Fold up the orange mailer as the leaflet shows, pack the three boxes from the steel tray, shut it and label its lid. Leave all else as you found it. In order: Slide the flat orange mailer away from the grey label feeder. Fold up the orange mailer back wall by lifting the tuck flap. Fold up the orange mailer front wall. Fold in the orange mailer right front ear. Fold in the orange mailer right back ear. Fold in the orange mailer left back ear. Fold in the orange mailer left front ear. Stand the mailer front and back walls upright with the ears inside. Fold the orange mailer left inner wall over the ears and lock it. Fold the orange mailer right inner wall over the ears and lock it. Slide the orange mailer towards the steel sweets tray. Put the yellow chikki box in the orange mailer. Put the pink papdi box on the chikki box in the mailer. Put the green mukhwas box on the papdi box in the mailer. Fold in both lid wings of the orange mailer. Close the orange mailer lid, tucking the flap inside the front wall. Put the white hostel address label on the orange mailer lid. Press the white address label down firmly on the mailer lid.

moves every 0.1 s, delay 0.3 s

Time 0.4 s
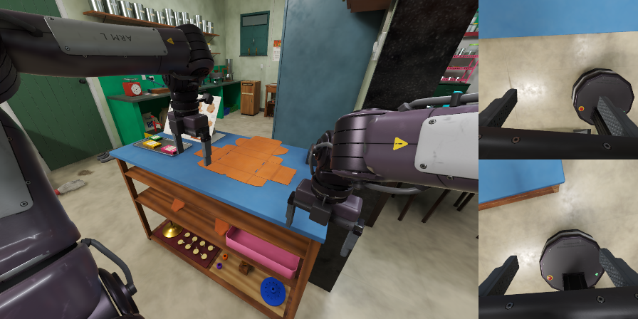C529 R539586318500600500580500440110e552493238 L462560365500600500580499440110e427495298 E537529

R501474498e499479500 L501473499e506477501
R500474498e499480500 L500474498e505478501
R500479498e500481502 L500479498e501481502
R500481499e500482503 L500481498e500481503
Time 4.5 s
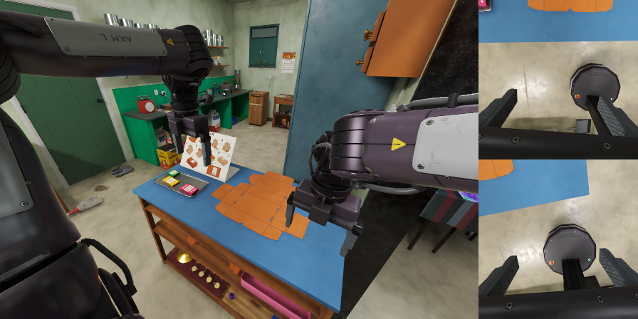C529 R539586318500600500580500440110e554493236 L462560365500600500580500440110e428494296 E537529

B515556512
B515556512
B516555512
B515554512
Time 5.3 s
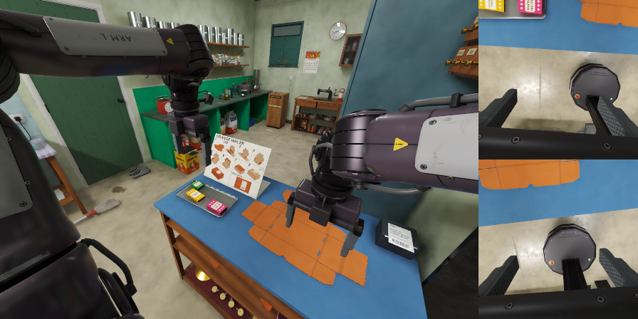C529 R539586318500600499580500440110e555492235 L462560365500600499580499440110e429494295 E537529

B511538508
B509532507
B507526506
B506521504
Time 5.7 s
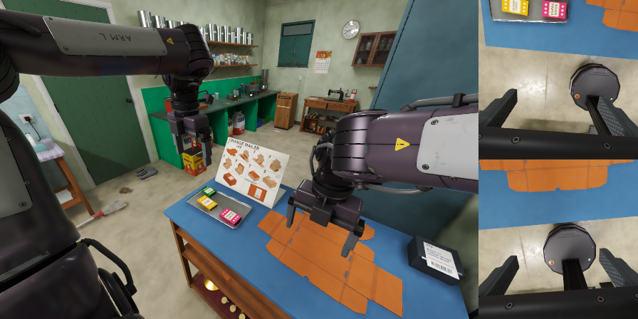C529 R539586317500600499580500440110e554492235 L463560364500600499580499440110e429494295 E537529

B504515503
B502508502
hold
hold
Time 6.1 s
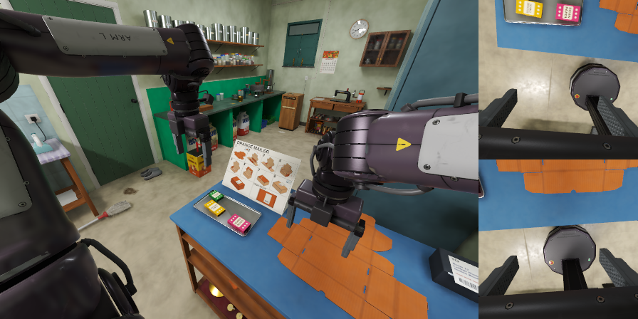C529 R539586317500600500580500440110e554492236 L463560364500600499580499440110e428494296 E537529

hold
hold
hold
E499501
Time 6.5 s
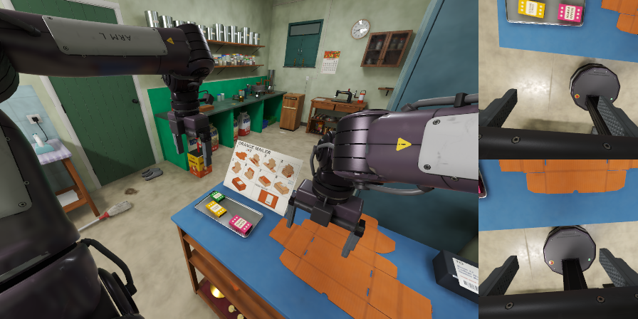C529 R539585318500600500580500440110e553492237 L463560364500600500580500440110e427494297 E537529

L500499498 E484509
R501499497 E455525
E422544
E397558
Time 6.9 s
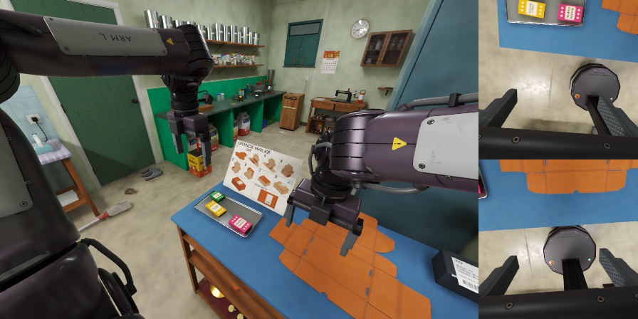C530 R539586318500600499580500440110e553492238 L462560365500600499580499440110e427494297 E537529

E389562
E400556
E429539
hold
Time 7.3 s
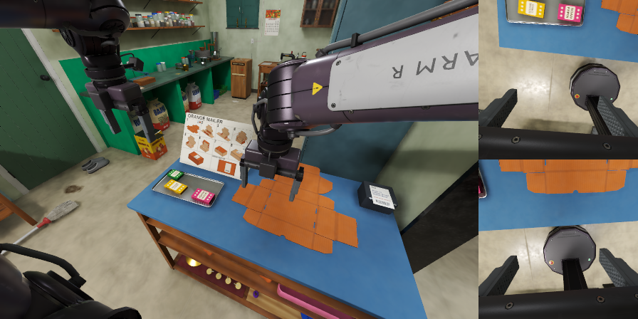C540 R508582329500600500595500470110e547489258 L420556348500600500595500470110e408490272 E518540

hold
hold
hold
hold
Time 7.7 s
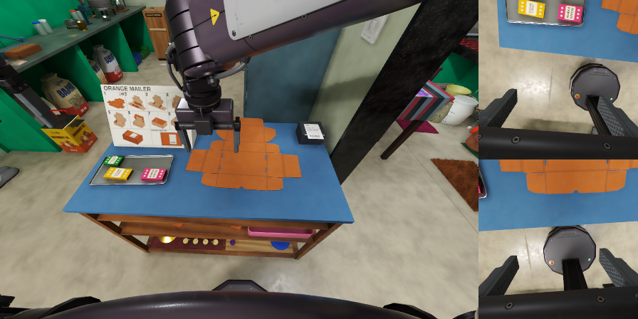C550 R479579330500600500600500500110e537486273 L389554322500600500600500500110e400488247 E500550

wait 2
L501499499
L500500499501501500500
L497500501502501499500
L494501502503502499500
L492503503504503498500
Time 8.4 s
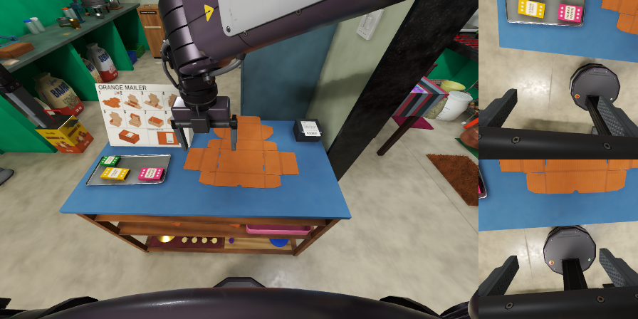C550 R478579330500600500600500501110e537486274 L388553321500600500600500500110e400488246 E500550

L490504504505504498500
L488505506506504498500
L486506508507505498500e482514498
L484508509508506497500
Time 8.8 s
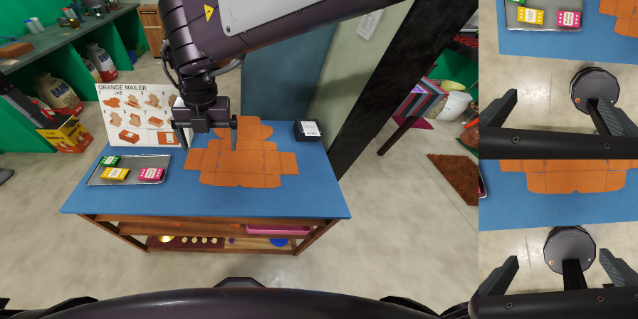C550 R478579330500600500600500501110e537486274 L385555323503600505600497496110e397489244 E500550

L483511511509506497500
L482512513511506497500
L481514515512506497500e476527494
L481516516513507497500e475531496
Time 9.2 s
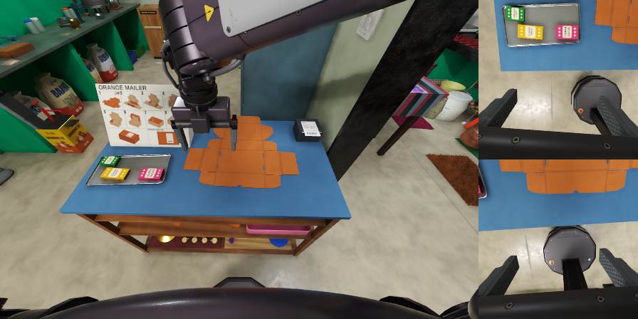C550 R478579330500600500600500501110e537486274 L378559327508599515599494488110e390495242 E500550

L482518519514507498500e477533496
L483520521514506498500e478535497
L485523523515505498500e479538499
L487525526516505499500e481541500
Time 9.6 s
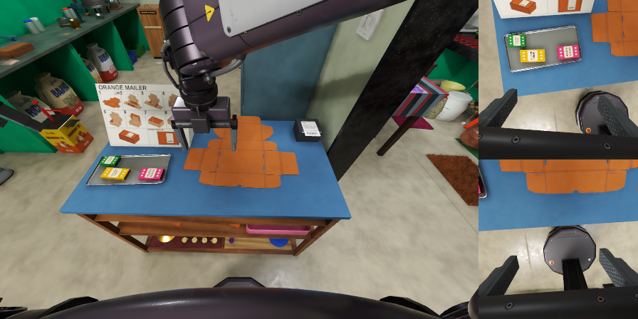C550 R478579330500600500600500501110e537486274 L369565334515594532597492477110e380506239 E500550

L490527528516504499500e484543503
L493527531516503499500e486547506
L497528533516503500500e489549509
L502530535516502500500e492550510
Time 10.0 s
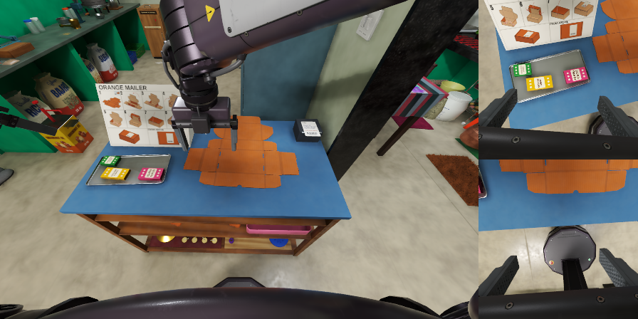C550 R478579330500600500600500501110e537486274 L362577346521584551594496467110e371523237 E500550

L507530537516501500500e498550514
L513529539515500500500e501552517
L517530540514499500500e505552521
L524526542514499500500e510550522
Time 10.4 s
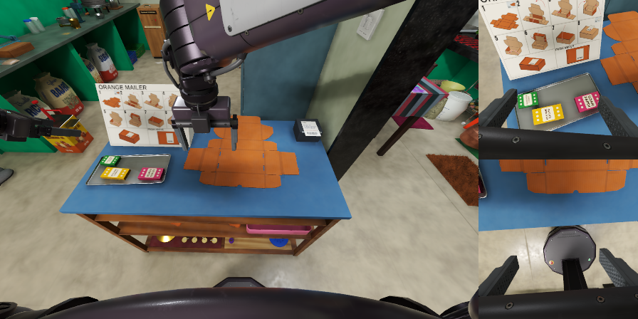C550 R478579330500600500600500501110e538486274 L361590362524569568593504463110e367543241 E500550

L530524542513499501500
L534521542511498501500
L537519542510497501500e523542530
L540516540509496500500e527540530
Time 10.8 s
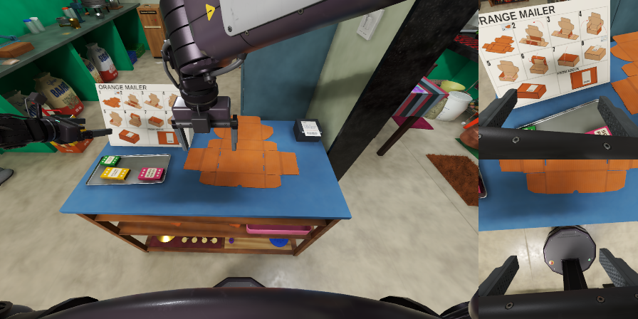C550 R478579330500600500600500501110e538486274 L369603380524553581593511465110e369565249 E500550

L540514538507495500500e530536530
L539512535505494500500e532531530
L538513531503493500500e534527528
L536514527501493499500e536524527
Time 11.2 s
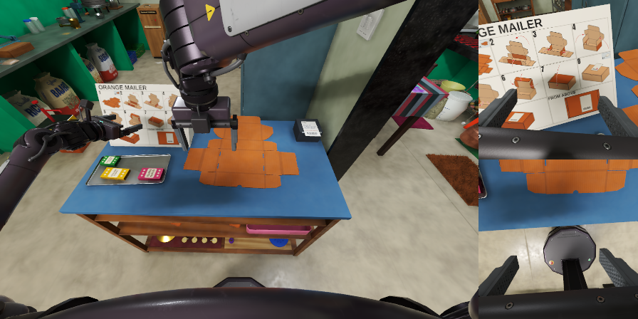C550 R478579330500600500600500501110e537486274 L385611399520542589594516472110e378583260 E500550

L535516523498492499500e537521525
L533518518496492498500e537518523
L533521513494493497500e537515520
L532522509493493497500e536512518
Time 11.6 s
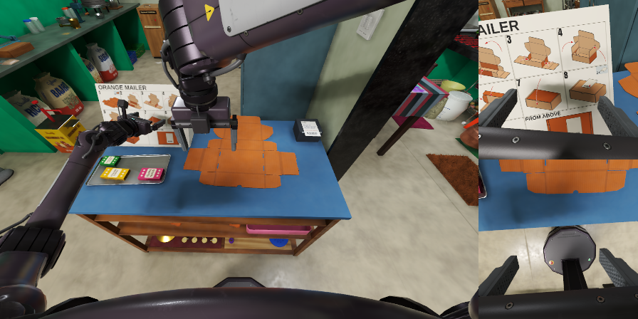C550 R478579330500600500600500501110e537486273 L401618413511539591597516482110e392595272 E500550

L533523506492494498500e535509516
L534523502491495497500e534507514
L534522499491496497500e532505512
L534521497491497497500e530503511
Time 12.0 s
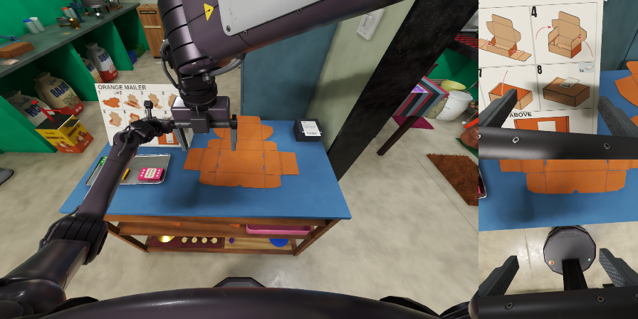C550 R478579329500600500600500501110e537486273 L415628419503548588599511491110e407602280 E500550

L532519496491498497500e527501510
L531516494492499498500e525501509
L528514494492500498500e522500507
L525512494493500498500e518498507
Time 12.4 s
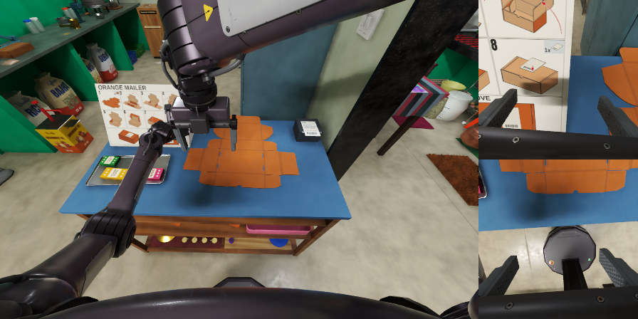C550 R477579329500600500600500501110e537486273 L429638419501559580600505495110e421606284 E500550

L522509494495500499500e515498506
L518506494496500499500e512497504
L512504495497500499500e509497504
L507501497e505498504
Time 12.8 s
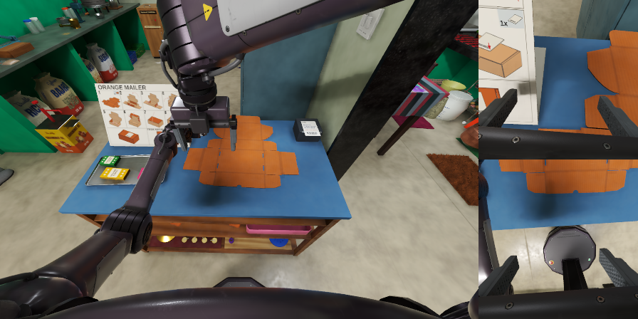C550 R477579329500600500600500501110e536486273 L441644417503568573600501495110e430606287 E500550

L503500498499500500500
hold
hold
hold
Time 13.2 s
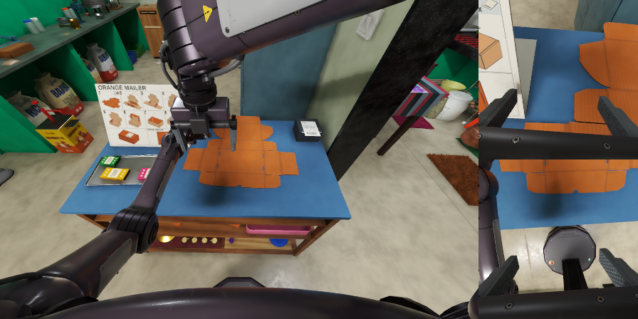C550 R477579329500600500600500501110e536486273 L445647416503571571600500495110e433606287 E500550

hold
L502498498
L502497498
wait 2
L501499498
hold
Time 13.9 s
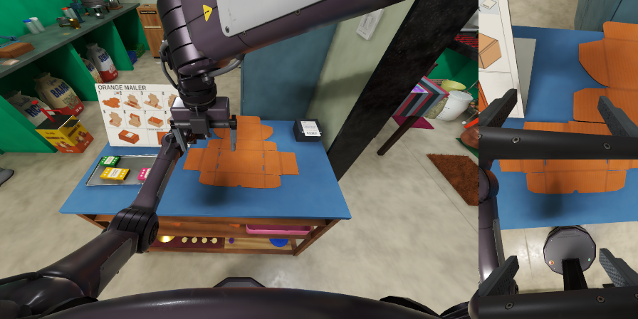C550 R477579329500600500600500501110e536486273 L446646416504571570600500495110e433606287 E500550

R498501498500501501500
R494503496499502502500
R490504495498503504500
R486506493498504505500
R482507492497506506500
R478507490496507507500
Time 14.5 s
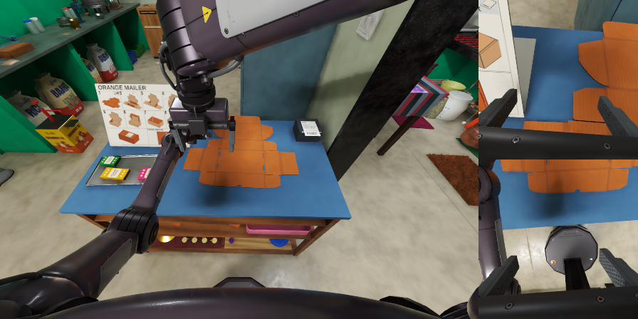C550 R476580329499600499600501499110e536487274 L446646416504571570600500495110e433607287 E500550

R474507488494509509500
R471506487493511511500
R468504487492512511500
R466502486491514512500
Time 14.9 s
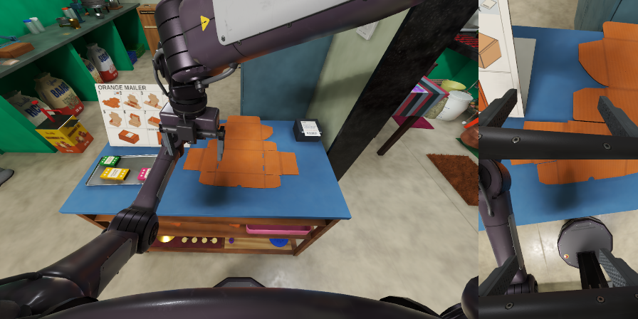C550 R468583326490599495599509491110e538490280 L446646416504571570600500495110e433607287 E500550

R464499485489516513500
R464495487486518514500e511530529
R465491490484520514500e512534529
R466487493482523514500e512535527
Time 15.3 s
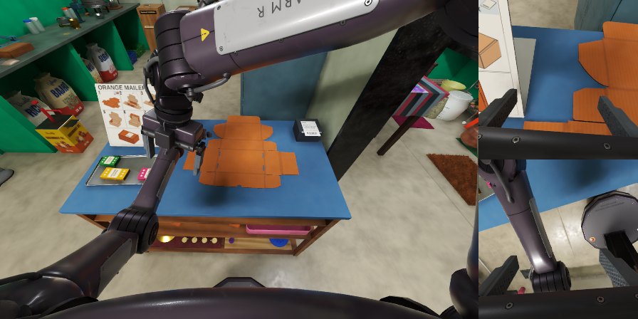C550 R453585320472595486593523470110e541497289 L446646416504571570600500495110e433607287 E500550

R467483497479525514500e512537525
R471480503476526514500e513541523
R475478511474527514500e514544521
R481477519471528513500e514546518
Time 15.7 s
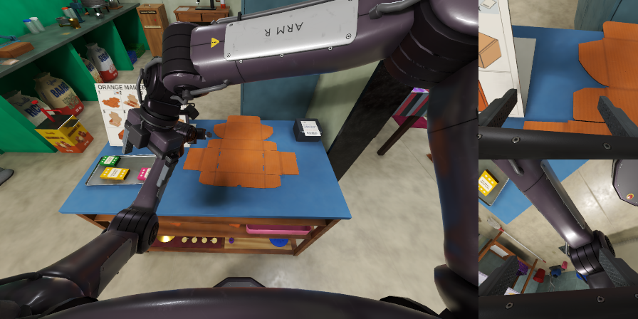C550 R437582316448582477573529438110e546510301 L446646416504571570600500495110e433607287 E500550

R487478527468529513500e514550515
R495481536466530512500e515550511
R503486543464531511500e514551506
R511492551462531511500e515552503
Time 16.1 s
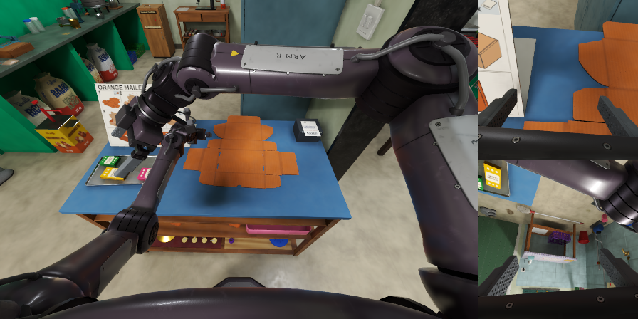C550 R425573321424560475536507407110e552528310 L446646416504571570600500495110e433607287 E500550

R519501556461531511500e514553499
R528511559460531511500e516552494
R536522560459530511500e515550490
R543532559458529511500e514548486
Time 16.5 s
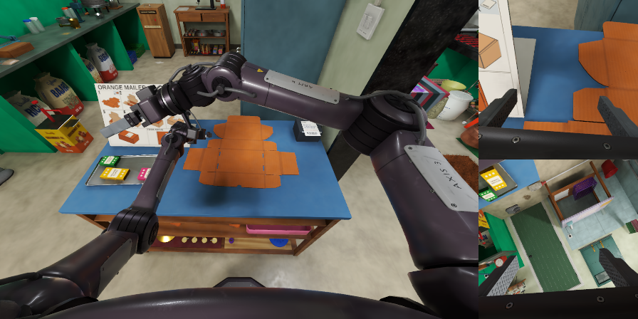C550 R425567340407535490493457410110e559550313 L446646416504571570600500495110e433607286 E500550

R548539556459529512500e513546483
R550539554460531514500e510544481
R553531560461535519500e504540480
R560519568463540523500e497535481
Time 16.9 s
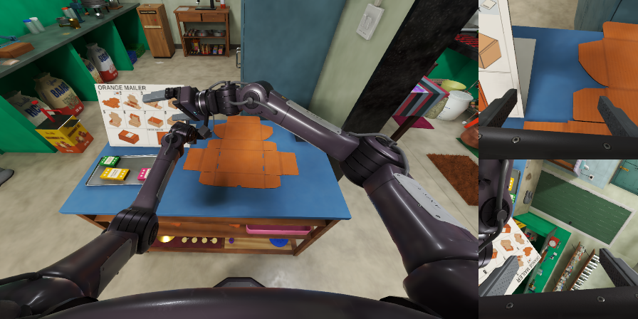C550 R440576367404522517473411463110e566572309 L446646416504571570600500495110e433607286 E500550

R569513569466543525500e493529484
R576517561469543524500e491524486
R582526550471541523500e491520486
R583535536472539523500e491518487
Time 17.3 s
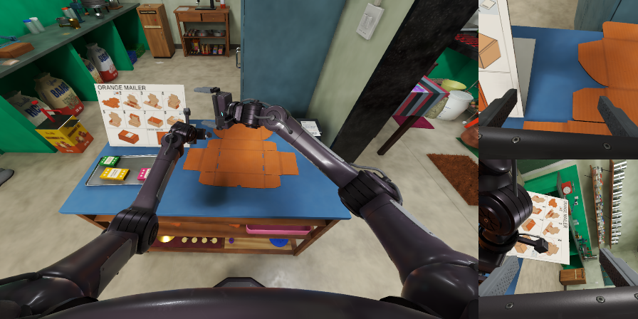C550 R464590395418518554499405530110e569590300 L445646416504571570600500495110e433607286 E500550

R582543523473537523500e491517487
R578548512475535522500
R571549501478533520500
R563548493480530517500
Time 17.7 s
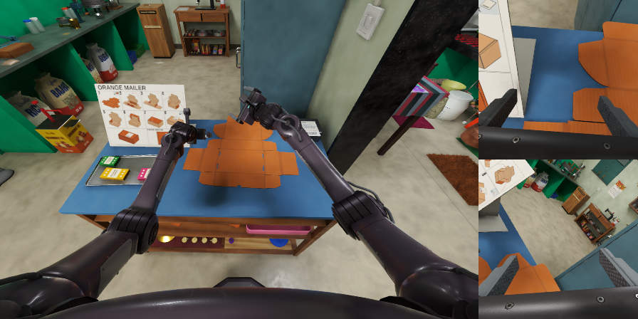C550 R499602418455528585556436552110e567600293 L445646416504571570600500495110e433607286 E500550

R554546487482526515500
R545541484484523513500
R537536482486520511500
R529529483489517509500
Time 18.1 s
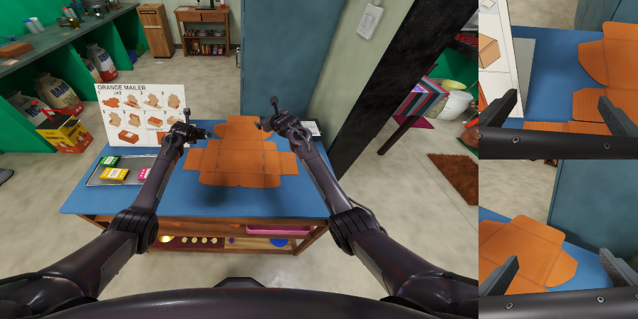C550 R531625420486550585592475530110e565607286 L445646416503571570600500495110e433607286 E500550

R521523486492513507500
R514515489495508504500
R508507493497504502500
R503501497499502501500
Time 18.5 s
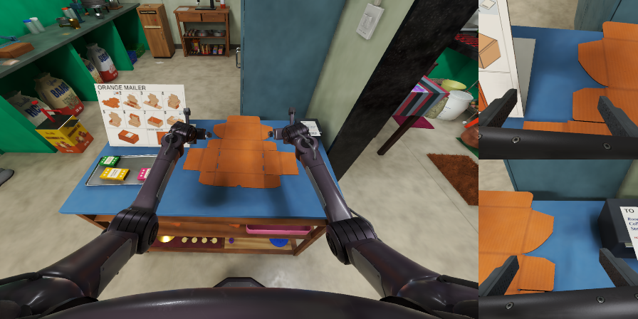C550 R548642413501567575600496503110e563610282 L445646416503571570600500495110e433607286 E500550

hold
hold
hold
hold
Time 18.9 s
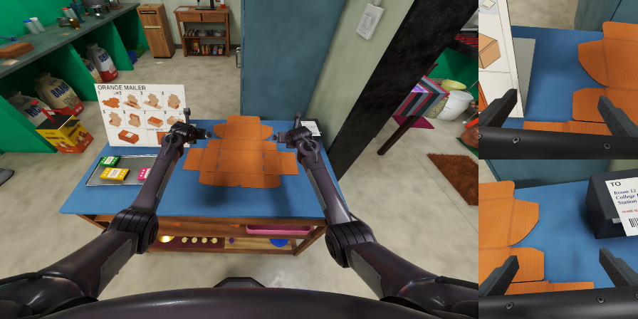C550 R553646410503571571600500495110e563611281 L445646416503571570600500495110e433607286 E500550

hold
R500497498
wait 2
R500501499500500500460 L499501499500500500460
R500509499500500500460 L499509499501500500460
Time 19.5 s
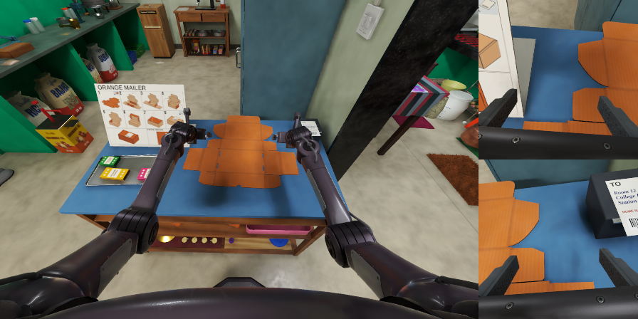C550 R552646410504571571600500495110e563611281 L445646416503571570600500495110e433607286 E500550

R500516499500500500460 L499516499501501500460
R500512498500500500460 L499512498
R500503498500500500460 L500503499500500500460
R500499498500500500460 L500499498500500500460
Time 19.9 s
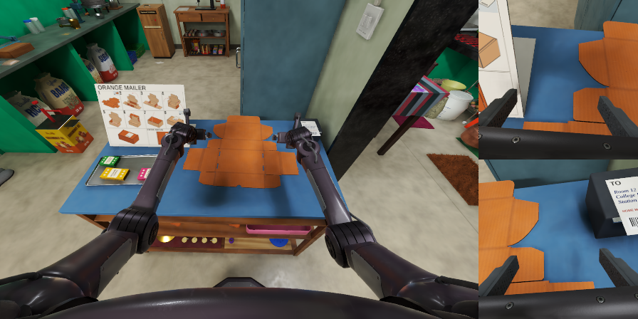C550 R553648410504571571600500495108e563611281 L445648416503571571600500495110e433607286 E500550

R500499498500500500460 L500498498500500500460
R500499499500500500460 L500498498500500500460
R500499499500500500460 L500499499500500500460
L500499499500500500472
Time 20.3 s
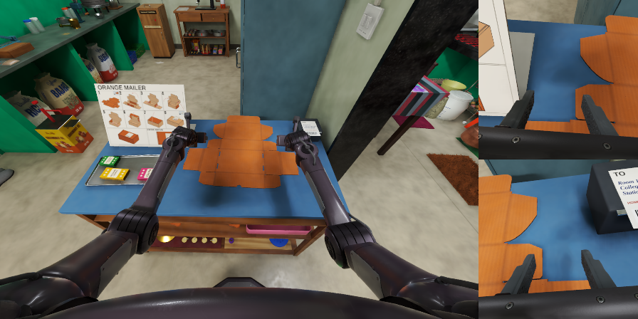C550 R553651410504571570600500495055e563611281 L445651416504570571600500494057e433607286 E500550

hold
hold
R500512497 L500512497
R500525496 L501525496
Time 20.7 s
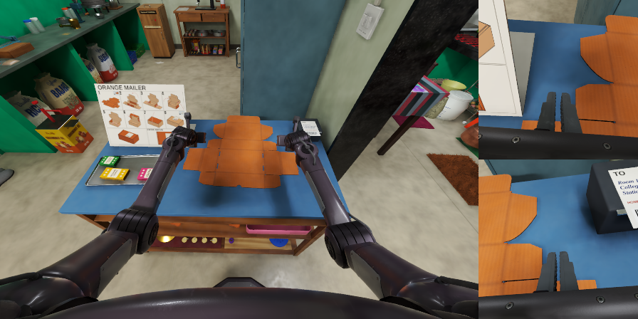C550 R553651410504571570600500495000e563611281 L445651416504571571600500494000e433607286 E500550

R500526496 L501526496
R500518496 L501518497
R499511492 L500511493
R499505488 L499504487
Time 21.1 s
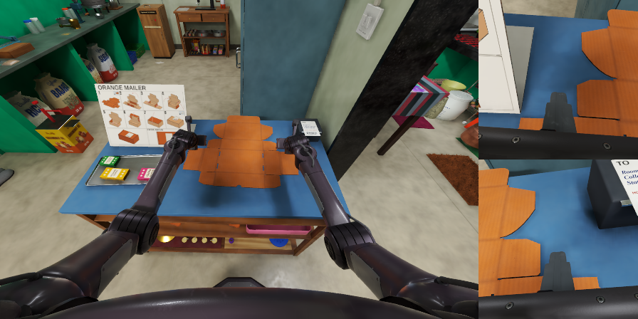C550 R553657410504571570600500495000e562612281 L445657415504571571600500494000e434607286 E500550

R500500485500499500500 L497501480500499500500
R499499483500498500500 L497499475500498500500
R498500482500497500500 L497500472500497500500
R498501480 L497500471
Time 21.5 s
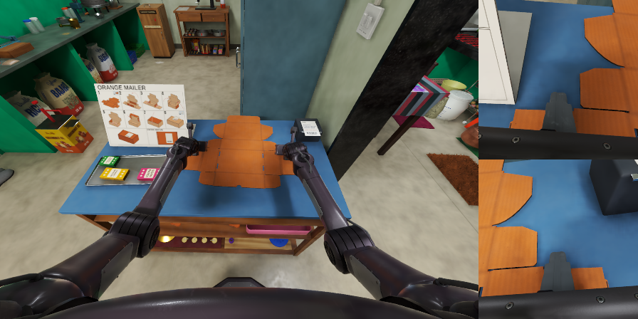C550 R552663407504571570600500495000e562613278 L445663412504571571600500494000e433609284 E500550

R499501469498499500500 L498500464498499500500
R499501456496499500500 L498501455496499500500
R499501449495500500500 L499501450495499500500
R499501449494500500500 L499500450495500500500
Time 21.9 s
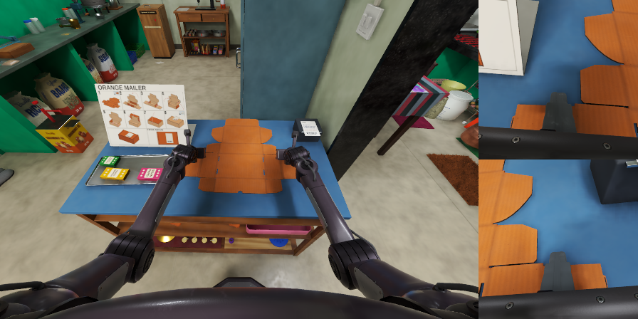C550 R552662400501571571600500498000e565617271 L444662402502570571600500497000e431616273 E500550

R499501450494500500500 L499500451495500500500
R499501453495500500500 L499501453495500500500
R499501461496500500500 L499501462496500500500
R499500470497500500500 L499500471497500500500
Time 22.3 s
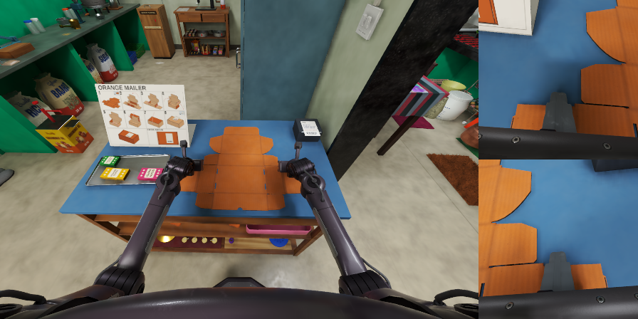C550 R551662380501575566600500499000e568622254 L444663381501575566600500498000e428622256 E500550

R499500475497500500500 L499500476497500500500
R500501476497500500500 L499500476497500500500
R500501475497500500500 L500500475497500500500
R500500475497500500500 L500500475497500500500
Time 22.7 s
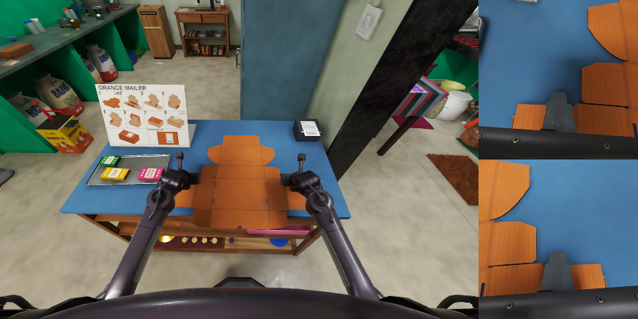C550 R551663363501579562600500498000e569624241 L443663365501579562600500498000e426624242 E500550

R500500479 L500500479
R500500485499500500500 L499500485499500501500
R499500492499500500500 L499500492
hold
